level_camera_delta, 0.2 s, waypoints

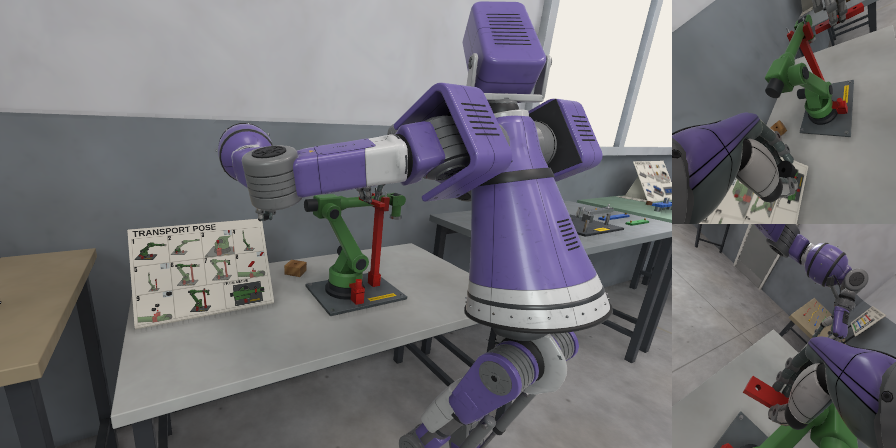R 111 221 1024, -7 100 2, -82 -5 -57, 17, tips 16 23 125, 24 54 125, 7 55 125, -10 43 56. L -188 260 932, -8 99 -8, -35 -10 -93, 19, tips 15 -28 124, 24 -61 126, 6 -64 125, -10 -43 56. Base. Camera 614, 1 29 96, 100 -4 0

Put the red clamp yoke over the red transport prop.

R500486500499500500485t502519495i498492497m499492496r500500500 L500487500499500500485t500488497i499504499m500507497r500500500 B500500500
